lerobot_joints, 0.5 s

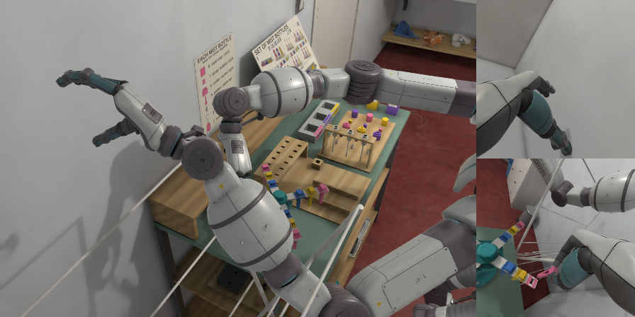R joints 121 -11 -83 49 123 -76 -83, 723 381 303, 16 18 -97, -72 70 1, 5, tips 22 41 153, 23 78 154, 9 56 79. L joints 84 56 -11 88 8 -29 34, 865 667 702, 91 37 -18, -20 0 -98, 119, tips 21 14 152, 30 -130 154, 6 -130 154. Torso joints 437. Camera 232 1080 1158, 42 -63 -65, -85 -53 -4
{"right_j1.pos": 120.9, "right_j2.pos": -11.0, "right_j3.pos": -83.4, "right_j4.pos": 48.7, "right_j5.pos": 123.0, "right_j6.pos": -76.2, "right_j7.pos": -82.8, "right_grip.pos": 4, "right_thumb_x.pos": 21.5, "right_thumb_y.pos": 41.3, "right_thumb_z.pos": 153.0, "right_index_x.pos": 23.5, "right_index_y.pos": 77.7, "right_index_z.pos": 154.2, "right_middle_x.pos": 8.6, "right_middle_y.pos": 56.0, "right_middle_z.pos": 78.7, "left_j1.pos": 84.2, "left_j2.pos": 56.5, "left_j3.pos": -10.6, "left_j4.pos": 88.2, "left_j5.pos": 7.6, "left_j6.pos": -28.9, "left_j7.pos": 33.6, "left_grip.pos": 100, "left_thumb_x.pos": 21.4, "left_thumb_y.pos": 13.6, "left_thumb_z.pos": 151.9, "left_index_x.pos": 29.9, "left_index_y.pos": -129.7, "left_index_z.pos": 153.6, "left_middle_x.pos": 5.8, "left_middle_y.pos": -130.2, "left_middle_z.pos": 154.5, "t1.pos": 437.0}

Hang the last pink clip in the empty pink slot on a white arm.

{"right_j1.pos": 120.8, "right_j2.pos": -11.8, "right_j3.pos": -83.3, "right_j4.pos": 47.4, "right_j5.pos": 122.9, "right_j6.pos": -77.4, "right_j7.pos": -84.3, "right_grip.pos": 0, "right_thumb_x.pos": 22.5, "right_thumb_y.pos": 44.1, "right_thumb_z.pos": 151.9, "right_index_x.pos": 23.5, "right_index_y.pos": 74.7, "right_index_z.pos": 154.2, "right_middle_x.pos": 8.6, "right_middle_y.pos": 55.0, "right_middle_z.pos": 81.3, "left_j1.pos": 84.2, "left_j2.pos": 56.5, "left_j3.pos": -10.6, "left_j4.pos": 88.1, "left_j5.pos": 7.7, "left_j6.pos": -28.8, "left_j7.pos": 33.6, "left_grip.pos": 100, "left_thumb_x.pos": 21.4, "left_thumb_y.pos": 13.5, "left_thumb_z.pos": 151.9, "left_index_x.pos": 30.0, "left_index_y.pos": -129.6, "left_index_z.pos": 153.6, "left_middle_x.pos": 5.8, "left_middle_y.pos": -130.1, "left_middle_z.pos": 154.5, "t1.pos": 437.1}
